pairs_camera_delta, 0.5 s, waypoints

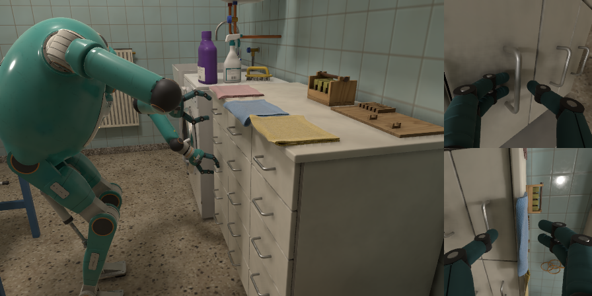R -60 -153 1245, 98 3 22, 10 -95 -31, 59, tips 0 -39 146, 12 38 147, -12 38 147. L -42 105 1690, 77 52 37, -60 79 14, 26, tips 0 22 146, 12 -21 147, -12 -21 147. Base. Camera 1133, -1 -94 -34

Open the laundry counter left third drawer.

R: grip=+1 thumb thumb_x=+0 thumb_y=+0 thumb_z=+0 index index_x=+0 index_y=+0 index_z=+0 middle middle_x=+0 middle_y=+0 middle_z=+0 | L: position x=+0 y=+1 z=+0 grip=-12 thumb thumb_x=+0 thumb_y=-6 thumb_z=+0 index index_x=+0 index_y=+6 index_z=+0 middle middle_x=+0 middle_y=+6 middle_z=+0 | base forward=+0 left=+0 turn_left=+0.0
